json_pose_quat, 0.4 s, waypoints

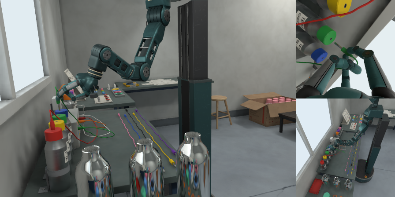R 593 293 276, 89 -2 -45, 45 -1 89, 22, tips 0 30 107, 12 7 151, -12 7 152. Base. Camera 497 1277 447, -25 -95 -20, -96 26 -5
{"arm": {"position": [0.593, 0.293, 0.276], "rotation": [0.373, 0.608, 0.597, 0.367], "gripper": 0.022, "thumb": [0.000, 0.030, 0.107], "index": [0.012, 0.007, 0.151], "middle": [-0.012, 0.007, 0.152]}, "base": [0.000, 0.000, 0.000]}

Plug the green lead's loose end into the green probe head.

{"arm": {"position": [0.593, 0.293, 0.275], "rotation": [0.372, 0.608, 0.597, 0.368], "gripper": 0.007, "index": [-0.002, 0.000, 0.143], "middle": [0.003, -0.001, 0.143]}}
